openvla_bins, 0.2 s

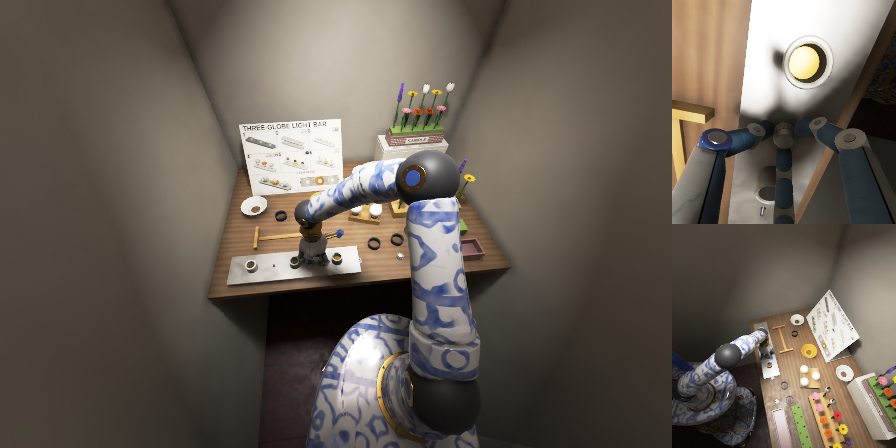R -71 124 806, 1 61 80, -18 78 -59, 27, tips 0 -20 147, 19 11 147, -19 11 146. Base. Camera 754, 0 -61 -79

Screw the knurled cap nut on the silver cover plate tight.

128 128 128 128 135 136 34 128 130 128 126 127 128 130 127 128 128 128 128
